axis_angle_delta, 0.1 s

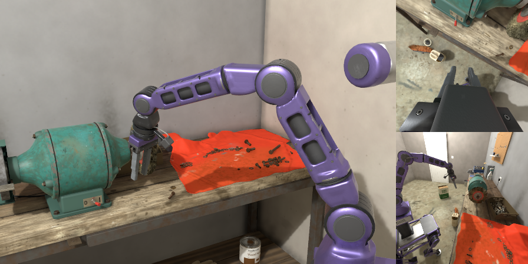R 602 -88 1062, 24 -17 -96, -37 -93 7, 29. Camera 110 913 1532, 28 -91 -30, -96 -29 -1

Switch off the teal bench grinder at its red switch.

position: 3.7 -1.0 -3.0; rotation: -0.24 -0.61 -0.76 9.0; gripper: 2.4
